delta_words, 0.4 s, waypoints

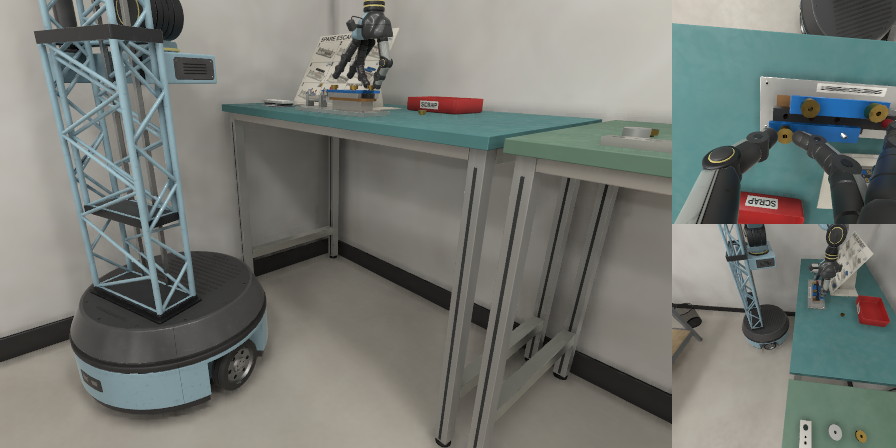R 106 1 1229, 1 100 0, -66 0 75, 18, tips 0 -21 179, 30 126 155, 0 21 179, -30 126 155. Base. Camera 951, 0 35 94, 100 -1 0

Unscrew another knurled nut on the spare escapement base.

R down 2 tipaway 0 open 1t500500500i500500500m500501500 B500500500
